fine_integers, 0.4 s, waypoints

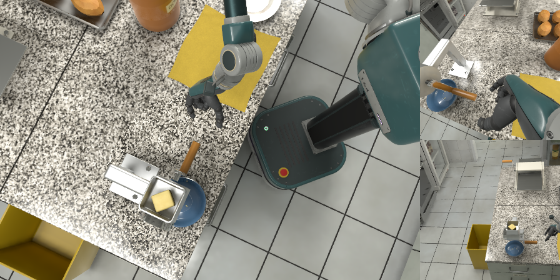R 425 -110 1058, 16 65 -74, 65 -64 -42, 47, tips 15 5 124, 15 89 125, 6 44 74, -10 40 66, -21 39 60. Camera 481 68 2055, -5 -12 -99, -94 35 0
42541,-10975,105828,-23419,-7946,-5066,4662,1496,464,12437,1499,8897,12541,616,4353,7399,-986,4025,6578,-2108,3894,5953

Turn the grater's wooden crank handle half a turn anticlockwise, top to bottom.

done
